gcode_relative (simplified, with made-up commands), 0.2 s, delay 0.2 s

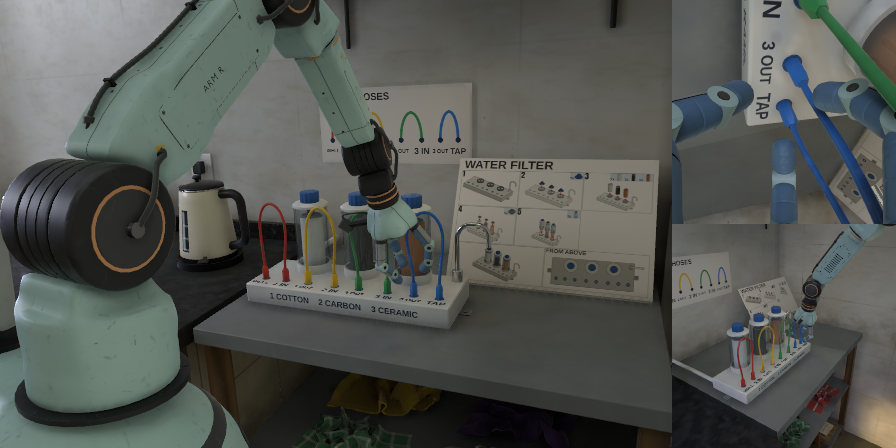R 603 108 115, 33 -6 -94, 94 -4 34, 44, tips 0 -31 147, 25 15 146, -26 15 147. Base. Camera -201 -546 495, 66 70 -27, 71 -70 -6

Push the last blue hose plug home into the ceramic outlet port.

G91 G1 X-26.7 Y-8.6 Z15.2 A-3.3 B2.0 C13.4 S43.6
